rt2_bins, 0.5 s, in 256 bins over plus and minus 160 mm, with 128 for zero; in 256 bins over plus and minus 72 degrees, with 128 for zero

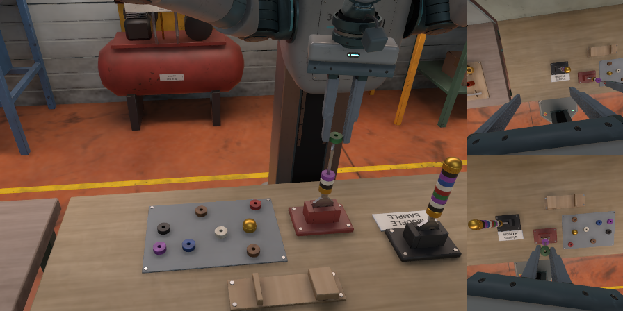R 490 -164 972, 0 0 -100, -25 -97 0, 24. L 533 112 1103, 0 0 -100, 0 -100 0, 128. Camera 1049 -417 1333, -81 10 -57, 13 99 0

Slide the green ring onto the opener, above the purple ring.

0 128 128 122 128 128 128 214 128 128 128 128 128 128 0
